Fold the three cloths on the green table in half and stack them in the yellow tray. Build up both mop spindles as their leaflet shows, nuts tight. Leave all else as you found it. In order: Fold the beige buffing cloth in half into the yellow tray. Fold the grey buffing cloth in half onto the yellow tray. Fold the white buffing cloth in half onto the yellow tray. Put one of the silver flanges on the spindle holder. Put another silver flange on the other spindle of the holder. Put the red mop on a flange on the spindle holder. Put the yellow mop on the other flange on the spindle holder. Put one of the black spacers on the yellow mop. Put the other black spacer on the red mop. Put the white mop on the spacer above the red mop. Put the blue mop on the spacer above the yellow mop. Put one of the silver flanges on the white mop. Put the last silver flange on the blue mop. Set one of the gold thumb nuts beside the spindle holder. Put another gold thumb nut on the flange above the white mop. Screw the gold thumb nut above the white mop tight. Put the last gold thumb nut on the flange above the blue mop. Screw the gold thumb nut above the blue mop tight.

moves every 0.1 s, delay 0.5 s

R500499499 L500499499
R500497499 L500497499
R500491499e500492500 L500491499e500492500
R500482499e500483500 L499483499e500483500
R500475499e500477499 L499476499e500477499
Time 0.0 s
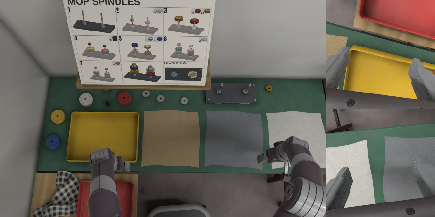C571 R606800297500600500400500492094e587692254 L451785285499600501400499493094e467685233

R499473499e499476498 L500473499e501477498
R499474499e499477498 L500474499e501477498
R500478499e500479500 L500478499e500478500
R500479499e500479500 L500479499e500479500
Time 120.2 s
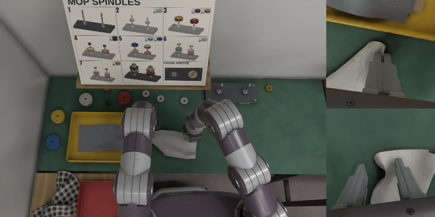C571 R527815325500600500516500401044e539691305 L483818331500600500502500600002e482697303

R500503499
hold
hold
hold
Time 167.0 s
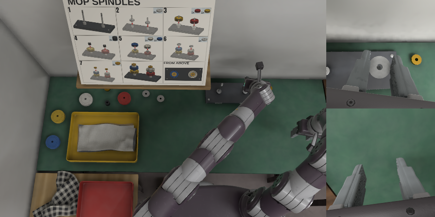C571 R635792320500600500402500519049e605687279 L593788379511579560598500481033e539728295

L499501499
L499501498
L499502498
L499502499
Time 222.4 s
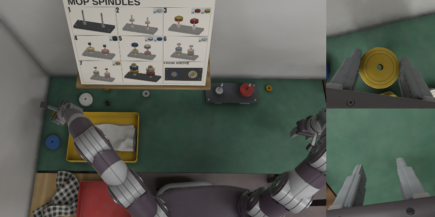C571 R634792320500600500402500519049e605687279 L382807350445579528545500589058e446717294

L548497497499510499500
L550498499500510499500
L552499500500511500500
L553500502500511500500
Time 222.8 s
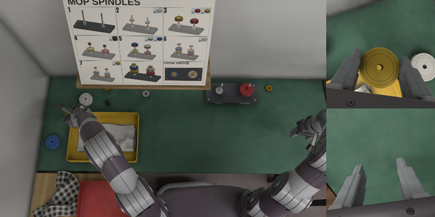C571 R634792320500600500402500519049e605687279 L399804348449578535555500583058e455710289

L553500503500511499500
L553500504500511499500
L553500504500511499500
L554500504500511499500
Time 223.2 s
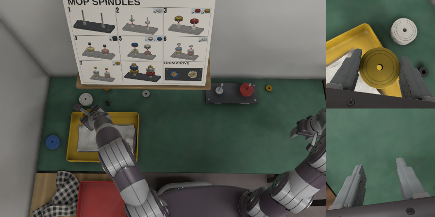C571 R635792320500600500402500519049e605687279 L422803347455579542568500573058e469706281

L553499505500511499500
L553499504500511499500
L553500504500511499500
L553500505500511499500
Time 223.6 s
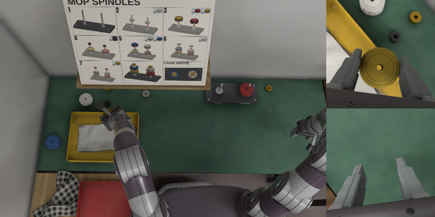C571 R635792320500600500402500519049e605687279 L444803349461579548579500562058e479705277

L552500506500511500500
L551500507500510500500
L549501507500509499500
L548501508500508499500
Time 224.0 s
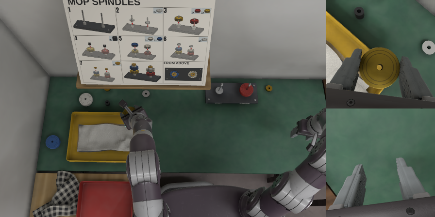C571 R635792320500600500402500519049e605687279 L464803350468579553586500551058e485704275

L547501509500508499500
L547501509500508499500
L547501509500508499500
L547501509500508499500
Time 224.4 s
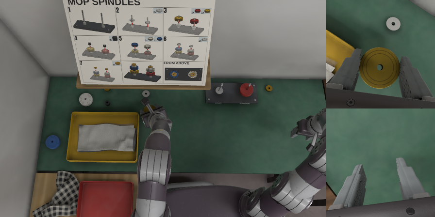C571 R635792320500600500402500519049e605687279 L488803353477579557593501537058e494704277

L547501509500508500500
L546500508501508500500
L544499507501507499500
L542497505500506499500
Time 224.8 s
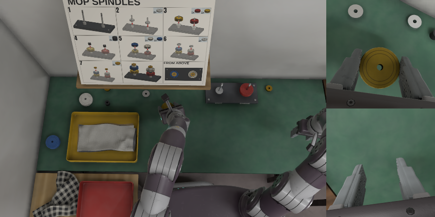C571 R635792320500600500402500519049e605687279 L505804356483579559596500528058e500705280

L541495503500505499500
L539494502500504499500
L538492501501503499500
L536492500500503500500
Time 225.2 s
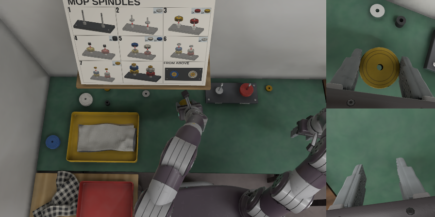C571 R635792320500600500402500519049e605687279 L527804360489579561599501516058e511707284

L535491500500503500500
L532489501500503499500
L527487503
L521483505500502500500
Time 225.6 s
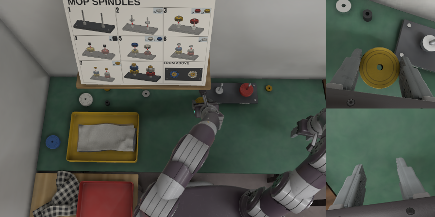C571 R635792320500600500402500519049e605687279 L544802361493579561599500511058e519708285

L516481506
L510479510
L506479513501500499500
L502481515
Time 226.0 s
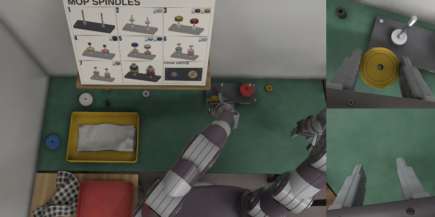C571 R635792320500600500402500519049e605687279 L556799361495579561600500508058e524709286

L500485517
L498490519
L497494520
L497498519
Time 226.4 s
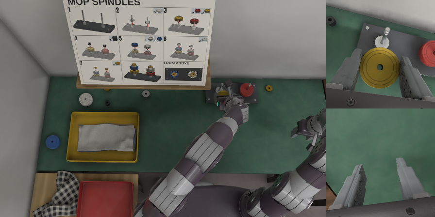C571 R635792320500600500402500519049e605687279 L562791365496579561600500506058e527708286

L498500516
L498501511
L498500507
L499500503
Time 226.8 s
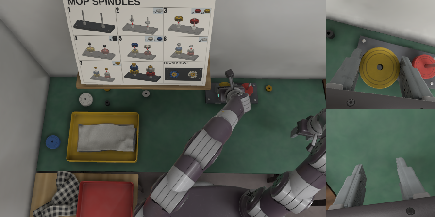C571 R635792320500600500402500519049e605687279 L563786373496579561600500506058e526708289

L499500501
hold
hold
hold
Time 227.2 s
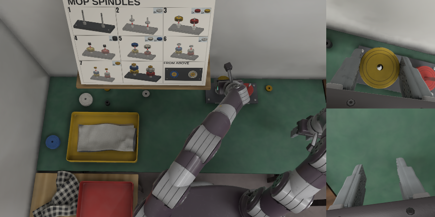C571 R635792320500600500402500519049e605687279 L562786379496579561600500506058e526712293

hold
hold
L498499498
hold
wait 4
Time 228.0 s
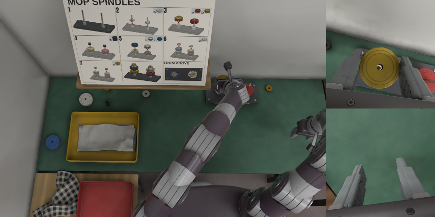C571 R635792320500600500402500519049e605687279 L562787380496579561600500506058e527712294

L500500499
L500501499
L499501499
L499501498
L499502498
L499502499
L499502499
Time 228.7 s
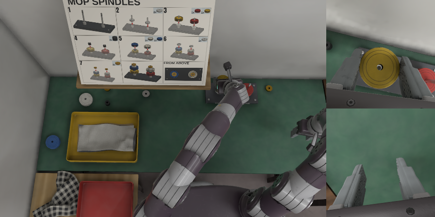C571 R635792320500600500402500519049e605687279 L562787380496579561600500506058e526712294

L499502499
L499502499
L499501499
L499502499
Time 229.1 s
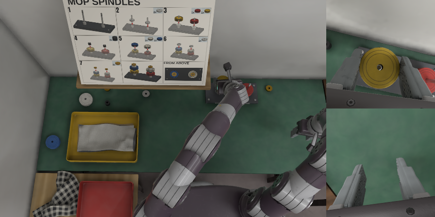C571 R635792320500600500402500519049e605687279 L562788380496579561600500506058e527713294

L499504499
L499504499
L499503499
L499504498
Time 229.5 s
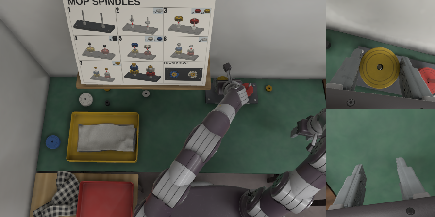C571 R635792320500600500402500519049e605687279 L562789380496579561600500506058e527713294

L499505498
L499505498
L499505499
L499505499
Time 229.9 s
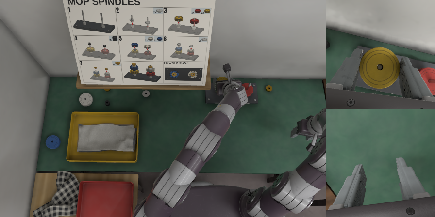C571 R635792320500600500402500519049e605687279 L562791380496579561600500506058e527714295

L499507498
L499499500500500500500
L499499499
hold
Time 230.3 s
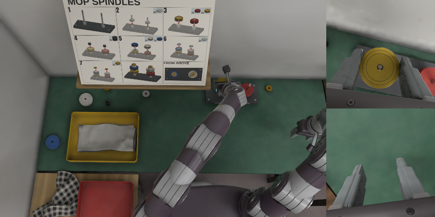C571 R635792320500600500402500519049e605687279 L562793380496579562600500506058e528715295

L499499498
L499498498500500500500
hold
hold
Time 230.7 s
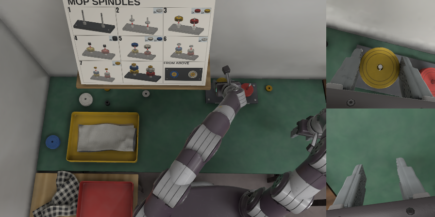C571 R635792320500600500402500519049e605687279 L562793380497578562600499506058e528716295

L499499498
L499501498
L499503498
L499504498
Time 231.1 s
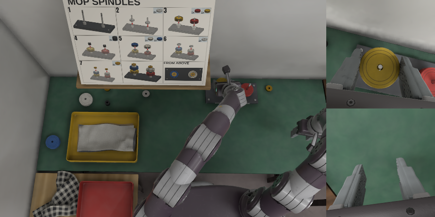C571 R635792320500600500402500519049e605687279 L562794380496579562600500506058e528716295

L498505498499500500500
L498505498
L498506498
L499505498
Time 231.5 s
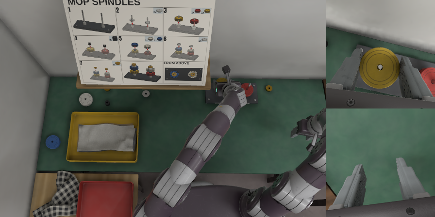C571 R635792320500600500402500519049e605687279 L562794380496578562600500506058e528716295

L499506498
L499505498
L498505498
L499505498
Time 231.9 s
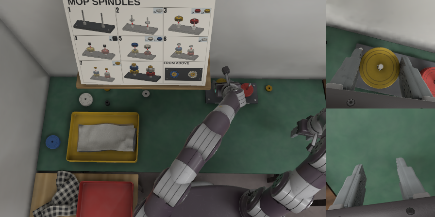C571 R635792320500600500402500519049e605687279 L562796380497579562600499506058e528717296

L498506498
L498506498
L498505498
L498506498
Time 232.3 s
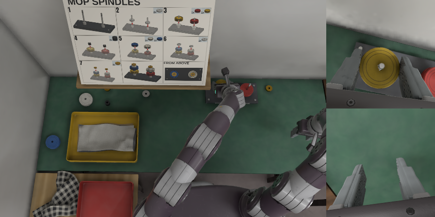C571 R635792320500600500402500519049e605687279 L562799380496579561600500506058e528718296

L498506498
L498506498
L498505497
L498505497
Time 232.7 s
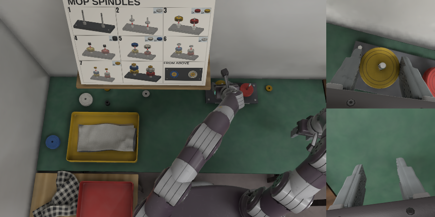C571 R635792320500600500402500519049e605687279 L562801380497579561600499506058e529720297

L498506497
L498506497
L498506497
L499498499500500500500
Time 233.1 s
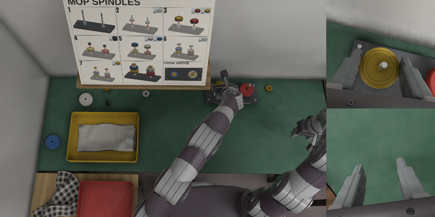C571 R635792320500600500402500519049e605687279 L562803380497579561600499506058e529721297

L499496498
hold
hold
hold
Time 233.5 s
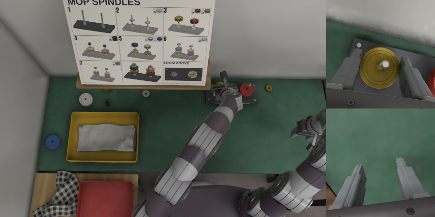C571 R635792320500600500402500519049e605687279 L562806380497579562600499506058e529722298

hold
hold
L498499498
L498500498
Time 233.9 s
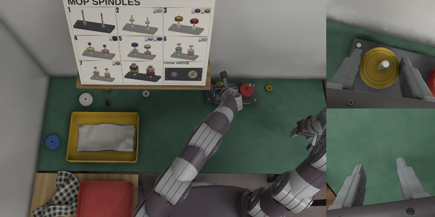C571 R635792320500600500402500519049e605687279 L562805380497579562600499506058e529722297

L498502498
L498504498499500501500
L498504498
L498504498
hold
L498502498
L498502498
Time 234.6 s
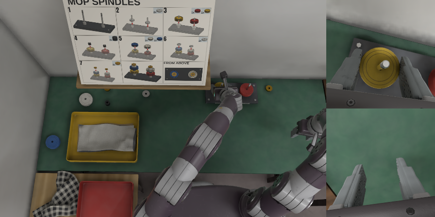C571 R635792320500600500402500519049e605687279 L562806380497579562600500506058e529723298

L498503498
hold
L498503498
hold
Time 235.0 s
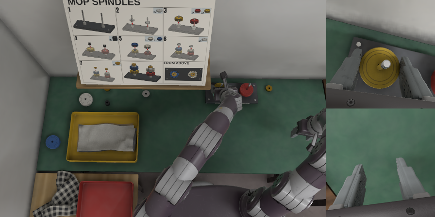C571 R635792320500600500402500519049e605687279 L562807380496579561600500506058e530723298

L498504498
L499499499500500500500
hold
hold
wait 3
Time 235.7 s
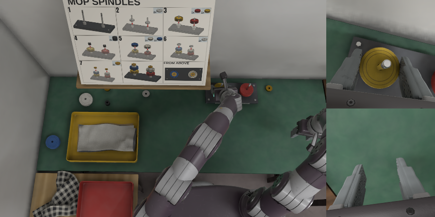C571 R635792320500600500402500519049e605687279 L562808380497579562600500506058e530724298

L499499498500500500520
hold
hold
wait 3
L499499497
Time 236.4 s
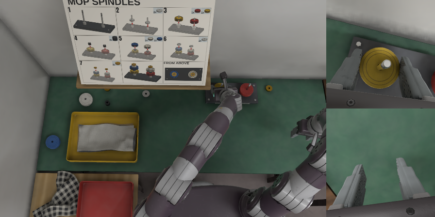C571 R635792320500600500402500519049e605687279 L562808380496579561600500506078e530724298

L499498494
L499497490
L500497486500499500500
L500497481
L500496478500500500497
L498497477500500500497
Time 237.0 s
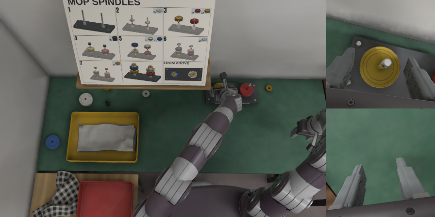C571 R635792320500600500402500519049e605687279 L562808380496579561600500506078e530723298

L494497478
L488499482499500500496
L483500485499500500488
L476502489500501500500
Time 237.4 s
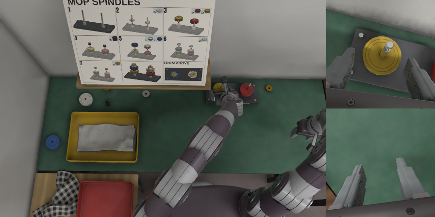C571 R635792320500600500402500519049e605687279 L562807373496579561600500507078e530719293

L471503493500501500492
L468504496500501500500
L467504499500501500493
L468506502
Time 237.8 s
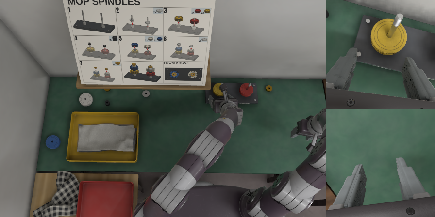C571 R635792320500600500402500519049e605687279 L560806366496579562600500506071e528716290

L470507506500501500496
L473508510
L474509513500501501497
L478509515
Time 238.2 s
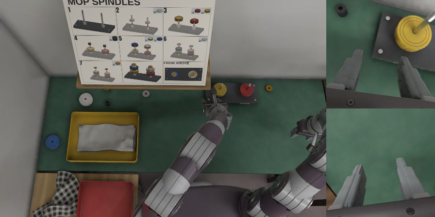C571 R635792320500600500402500519049e605687279 L547808363498579562600499505048e520713288

L481509516500501500500
L485507517
L488504516
L492502516
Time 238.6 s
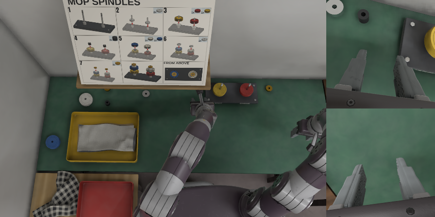C571 R635792320500600500402500519049e605687279 L537811366498579562600499503044e515714290

L495502515500500500497
L497501512
L498500509
L498499506
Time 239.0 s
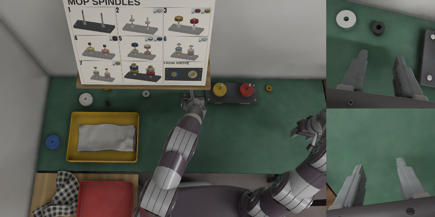C571 R635792320500600500402500519049e605687279 L528815374499579561600500502041e511719296

L499499504
L499499502
hold
hold
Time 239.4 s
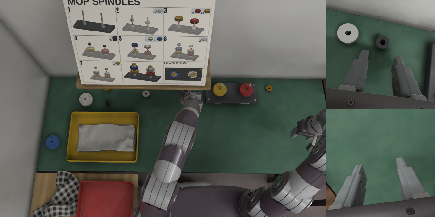C571 R635792320500600500402500519049e605687279 L526816380499579561600500502038e510720300

hold
L499499500
L499499502
L499500504
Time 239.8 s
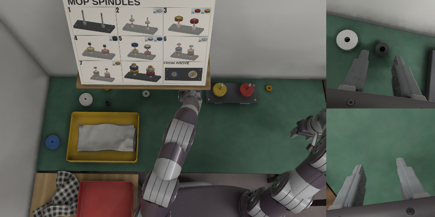C571 R635792320500600500402500519049e605687279 L526816382499579561600500502038e510721301

L499501506
L499501507
L499501508
L499501508
L499500507
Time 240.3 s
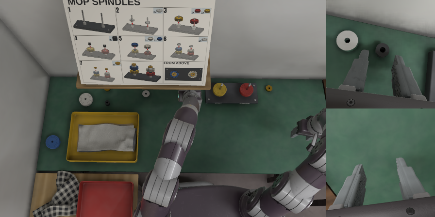C571 R635792320500600500402500519049e605687279 L526817383499579561600500502038e510721302

L499500505
L499500503
hold
hold
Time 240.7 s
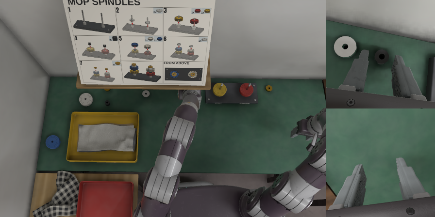C571 R635792320500600500402500519049e605687279 L526817386499579561600500502038e510723305

hold
hold
L499499499501500500462
hold
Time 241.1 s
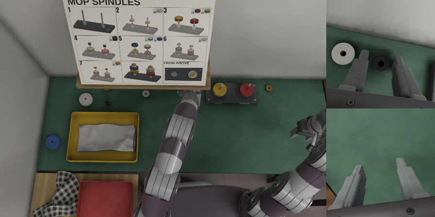C571 R635792320500600500402500519049e605687279 L526818388499579561600500502038e511724306

hold
hold
hold
hold
L500498498
